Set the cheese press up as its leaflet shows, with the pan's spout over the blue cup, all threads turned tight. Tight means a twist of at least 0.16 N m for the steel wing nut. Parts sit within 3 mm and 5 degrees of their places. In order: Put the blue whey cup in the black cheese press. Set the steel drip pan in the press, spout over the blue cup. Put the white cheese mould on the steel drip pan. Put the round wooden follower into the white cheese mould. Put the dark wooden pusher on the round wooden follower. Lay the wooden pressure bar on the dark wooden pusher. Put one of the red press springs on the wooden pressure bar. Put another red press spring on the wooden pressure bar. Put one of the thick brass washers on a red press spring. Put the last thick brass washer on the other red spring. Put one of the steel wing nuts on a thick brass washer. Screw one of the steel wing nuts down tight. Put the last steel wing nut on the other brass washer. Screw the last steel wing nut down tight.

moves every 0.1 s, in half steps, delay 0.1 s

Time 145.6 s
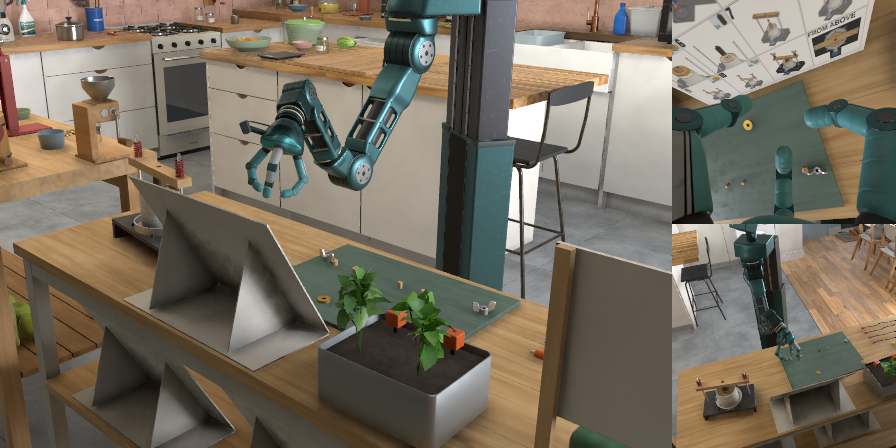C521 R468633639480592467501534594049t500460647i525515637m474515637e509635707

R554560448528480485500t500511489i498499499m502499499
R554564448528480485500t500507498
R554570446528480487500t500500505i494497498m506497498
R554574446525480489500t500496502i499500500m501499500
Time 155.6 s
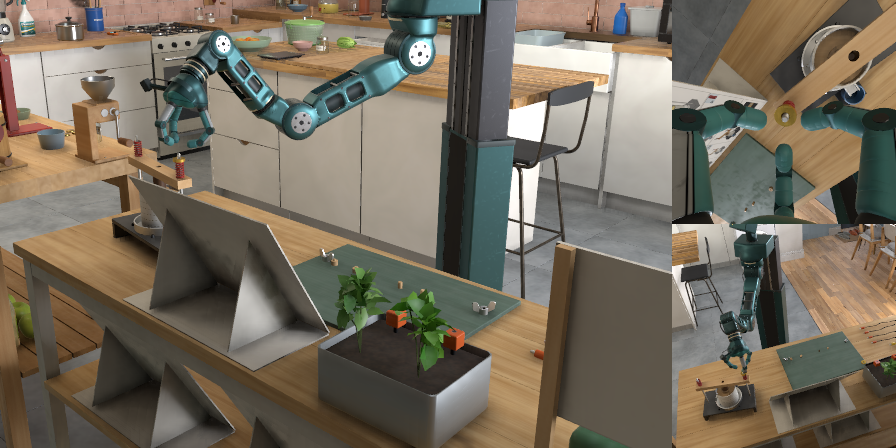C521 R411612677475596485552526581038t500473637i523513636m477513636e477610718

R504478502485508525500
R504478502488508521500
R502480500492506515500
R500486498495502509500
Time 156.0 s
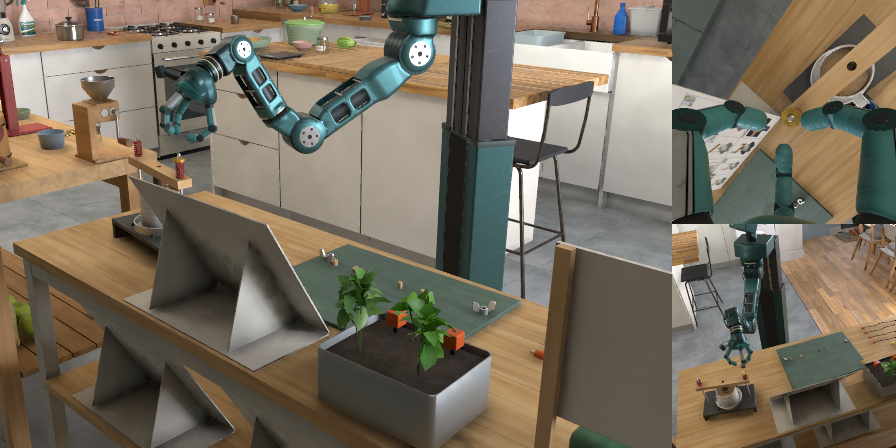C521 R411607677458588478551543575038t500473637i523513636m477513636e481617719

hold
hold
hold
B498500503
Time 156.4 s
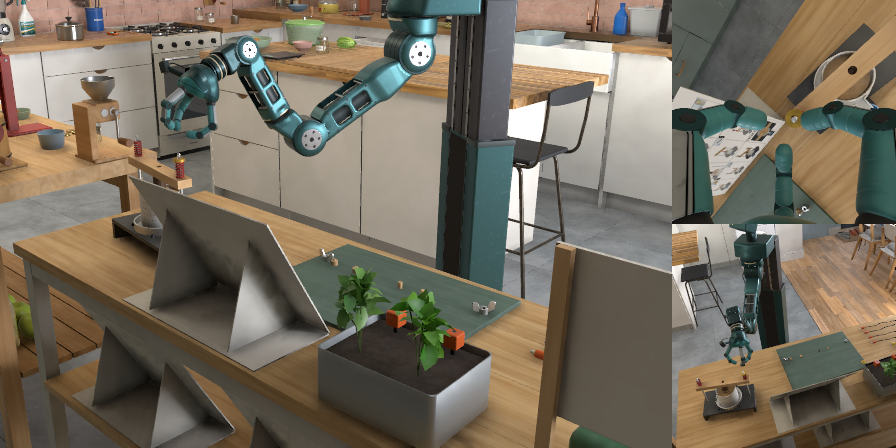C521 R411606677456587476550545574038t500473637i523513636m477513636e481617719

B492500512
B484500526
B475499540
R508496499 B467498553
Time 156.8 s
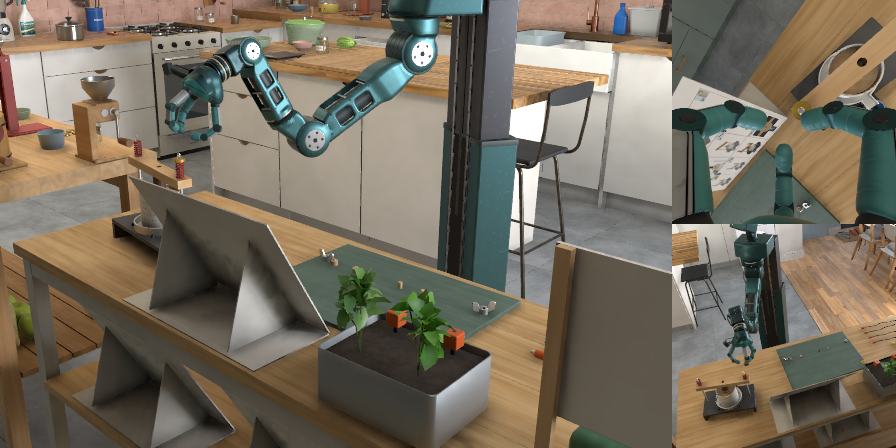C521 R418606671458587474546545576038t500473637i523513636m477513636e489617715

R508496497 B461498562
B457497568
B453497574
B451497577
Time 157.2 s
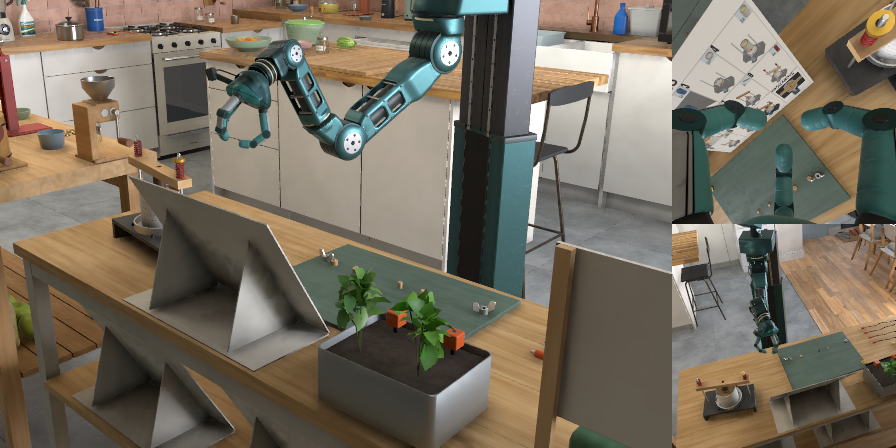C521 R453606650463587467531545584038t500473637i523513636m477513636e515617707

R502498502 B451497576
B454497575
B457497570
B461497562
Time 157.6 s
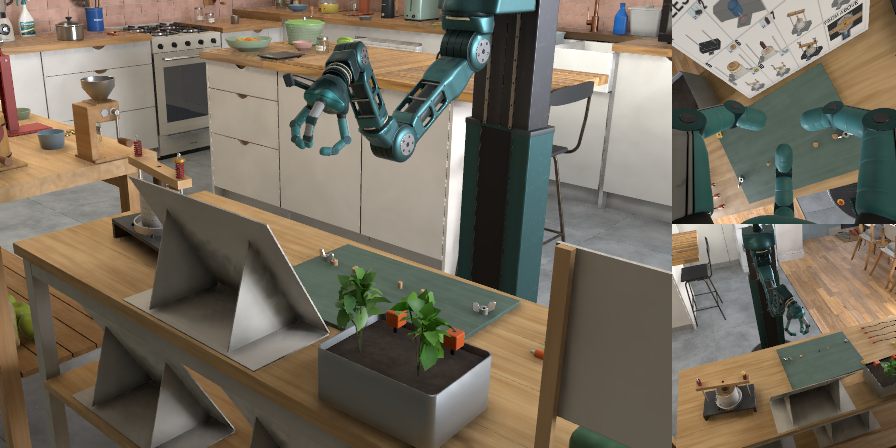C521 R498605635471587459512545588038t500473637i523513636m477513636e544617704

B467498550
R496502502 B475499538
B484499525
R492502499 B492499513
